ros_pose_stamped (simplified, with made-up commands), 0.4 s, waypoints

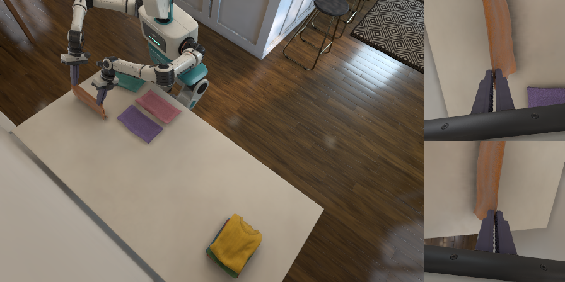R 612 -159 928, 48 19 -86, 86 12 50, 4. L 583 45 927, 51 -5 -86, -86 -12 -50, 6. Base. Camera 809 1025 2128, -38 -29 -88, -72 69 9
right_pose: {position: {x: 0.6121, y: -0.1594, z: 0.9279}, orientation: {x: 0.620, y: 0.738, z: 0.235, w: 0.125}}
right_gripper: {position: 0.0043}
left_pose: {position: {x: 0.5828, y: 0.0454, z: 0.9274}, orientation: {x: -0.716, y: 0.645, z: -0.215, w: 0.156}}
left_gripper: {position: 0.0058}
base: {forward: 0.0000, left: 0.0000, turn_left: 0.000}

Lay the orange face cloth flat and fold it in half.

right_pose: {position: {x: 0.5219, y: -0.1711, z: 0.8721}, orientation: {x: 0.610, y: 0.728, z: 0.271, w: 0.160}}
right_gripper: {position: 0.0015}
left_pose: {position: {x: 0.4935, y: 0.0324, z: 0.8724}, orientation: {x: -0.704, y: 0.638, z: -0.244, w: 0.192}}
left_gripper: {position: 0.0073}
